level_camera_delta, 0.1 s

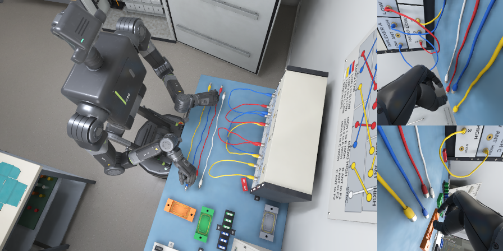R -142 1100 108, -22 64 -73, 95 -2 -30, 10, tips 15 29 124, 15 64 125, 6 44 74, -10 40 66, -21 39 59. L -1 1101 562, 24 64 73, -96 2 30, 10, tips 15 -29 124, 15 -65 125, 7 -43 74, -10 -40 66, -21 -39 60. Base. Camera 1150, -11 93 34, 99 12 0

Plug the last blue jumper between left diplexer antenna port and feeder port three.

R499521500499500497500t500500500i500500501m500500499r500500500l500500501 L499520500499500496499t500500500i501500500m500500500r500500500l500500500 B500500500
